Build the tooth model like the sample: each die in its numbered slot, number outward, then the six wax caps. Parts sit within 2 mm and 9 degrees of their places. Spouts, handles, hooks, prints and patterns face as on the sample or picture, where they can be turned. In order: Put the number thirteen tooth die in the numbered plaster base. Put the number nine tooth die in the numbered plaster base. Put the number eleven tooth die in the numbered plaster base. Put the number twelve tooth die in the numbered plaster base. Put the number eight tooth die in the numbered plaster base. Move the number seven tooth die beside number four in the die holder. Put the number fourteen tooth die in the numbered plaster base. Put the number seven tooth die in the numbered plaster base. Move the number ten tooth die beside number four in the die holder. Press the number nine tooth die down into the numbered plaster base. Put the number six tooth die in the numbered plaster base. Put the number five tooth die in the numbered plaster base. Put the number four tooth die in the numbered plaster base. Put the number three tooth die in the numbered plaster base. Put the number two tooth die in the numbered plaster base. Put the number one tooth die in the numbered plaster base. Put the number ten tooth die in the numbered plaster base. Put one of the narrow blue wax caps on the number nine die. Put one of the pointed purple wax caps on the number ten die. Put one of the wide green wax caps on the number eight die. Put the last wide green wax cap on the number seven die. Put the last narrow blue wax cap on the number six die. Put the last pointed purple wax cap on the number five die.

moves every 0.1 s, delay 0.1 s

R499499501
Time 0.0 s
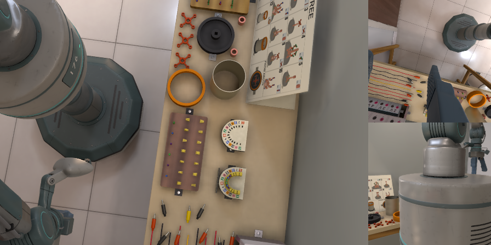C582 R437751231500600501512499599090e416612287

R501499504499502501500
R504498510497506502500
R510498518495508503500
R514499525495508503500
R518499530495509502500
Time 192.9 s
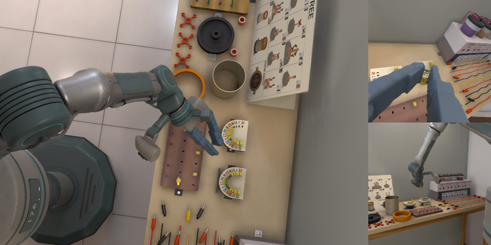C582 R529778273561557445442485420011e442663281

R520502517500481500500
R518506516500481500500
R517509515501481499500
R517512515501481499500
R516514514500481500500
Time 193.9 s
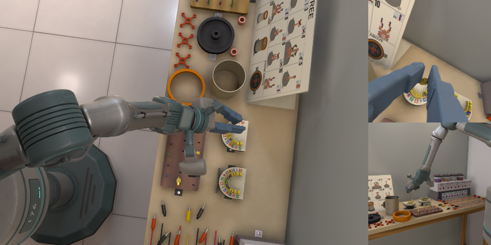C582 R547792290582557497507484402011e451671273

R504528505501483500500
R501524503501486500500
R500519502501489500500
R499510501501494500500
hold
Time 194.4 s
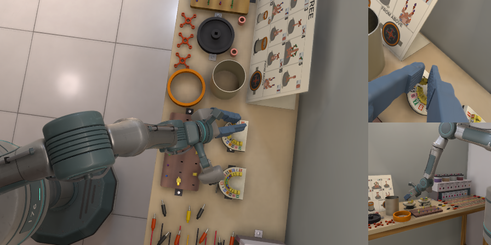C582 R549806293579558520535484408011e458682267

hold
hold
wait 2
R499498499
R500498499
hold
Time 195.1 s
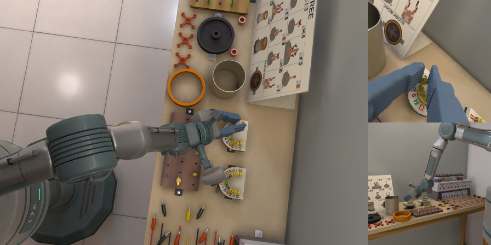C582 R549807293579557522537485408011e459683266

hold
hold
R499501498501501500500
R499504498501503500500
R499505498
R498503499
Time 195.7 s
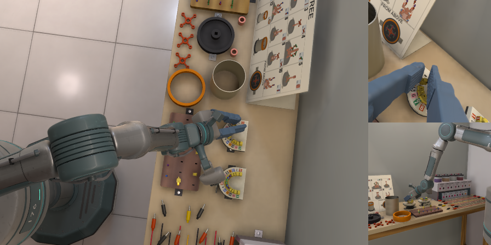C582 R550808293579557520534486407011e459684267

R498501499
R498501499
R499501500
R499502500
R498503499
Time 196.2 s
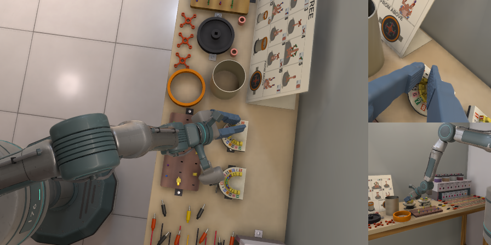C582 R550810293579557520534486407011e460686267

R498503499
R499503499
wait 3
R499500499
R499499498500500500504
hold
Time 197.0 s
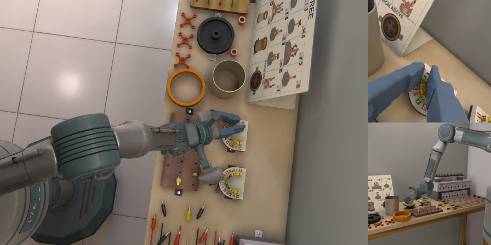C582 R550811293579557520534486407011e460687267

R499498498
hold
R499495499
R499491499
R499488498500500501500
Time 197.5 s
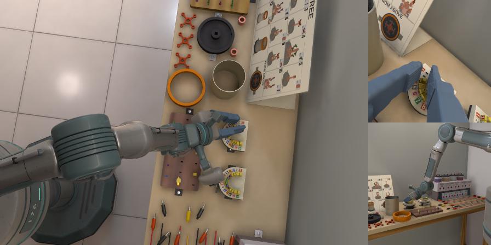C582 R550810293579557520534486407015e460687267

R499488497500499501500
R499489496499499501500
R500492493499499502500
R501496490
R501499491
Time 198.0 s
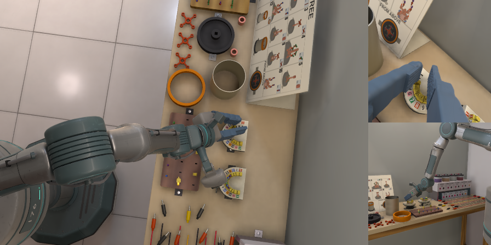C582 R550806291578560521536486408015e459682265

R500501496
R499503500
R498504501
R497505500
R497507500
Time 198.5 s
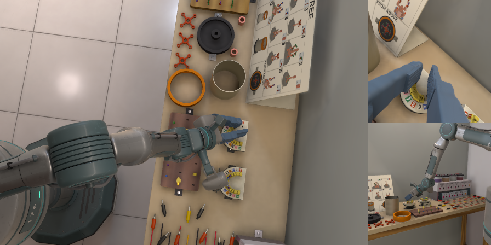C582 R551807290578559521536486408015e459683264

R498509500
R498508500
R497508499
hold
hold
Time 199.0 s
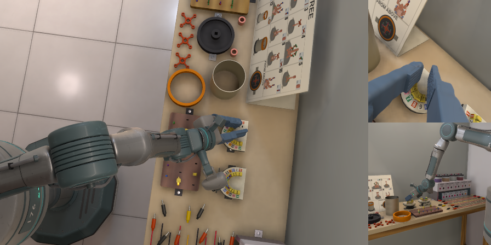C582 R551808290578559521536486408014e460684264

R498504499
R498500498
R498498498
R498496499498500500500
R498494499493499502500
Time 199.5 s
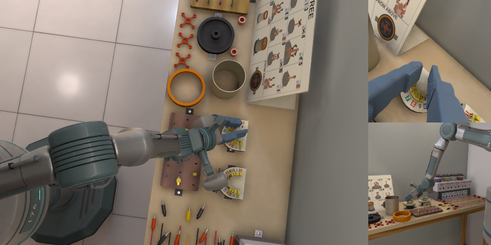C582 R551808289577560521536486408015e460683264

R496493500488498504500
R493494500486496507500
R491495501486495509500
R489497501487493511500
R486498502489492512500
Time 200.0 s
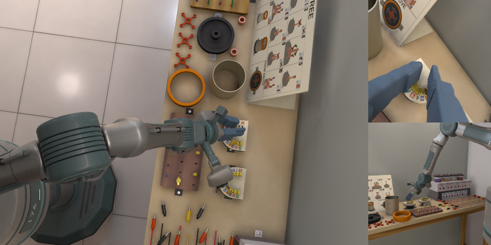C582 R548806290569572511545470416015e457678266

R483499501492490513500
R481499502495489514500
R480500502498487513500
R477501502500486512500
R475502501503486511500
